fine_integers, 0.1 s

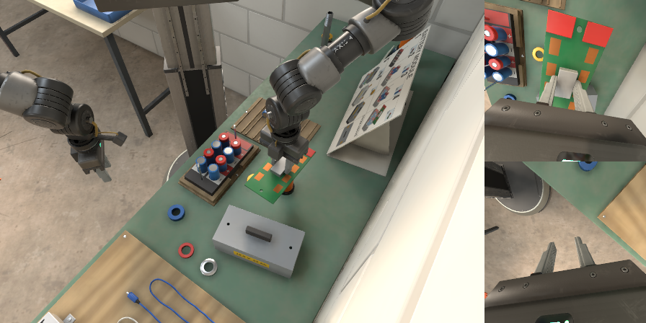R 408 -222 960, 0 0 -100, 98 17 0, 37. L 449 250 976, 0 0 -100, 68 73 0, 31. Base. Camera 943 139 1708, -58 1 -82, 8 100 -4
40829,-22153,95964,-20180,-24067,-21,3695,44896,25040,97594,11503,29172,-33,3134,0,0,0

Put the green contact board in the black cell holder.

40832,-22178,95958,-20179,-24076,-28,3695,43874,19850,97106,11243,29346,-129,0,7,0,-2
